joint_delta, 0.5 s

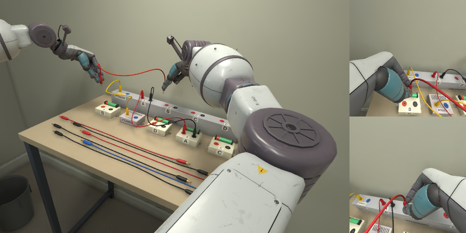R joints 135 25 -90 64 95 -50 55, 1010 15 189, -4 59 -81, 100 -3 -7, 0, tips 20 46 153, 25 71 156, 8 56 78. L joints 137 58 -93 85 95 -50 56, 923 310 178, 10 -61 -79, -97 -25 7, 0, tips 19 -46 153, 24 -72 156, 9 -56 79. Torso joints 286. Base. Camera 260 -314 483, 82 30 -48, 40 -91 11

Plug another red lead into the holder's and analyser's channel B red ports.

R454455524397519500398500t502518494i503482494m500500500 L468511455545384554651500t502489497i502511497m500500500 B500500500
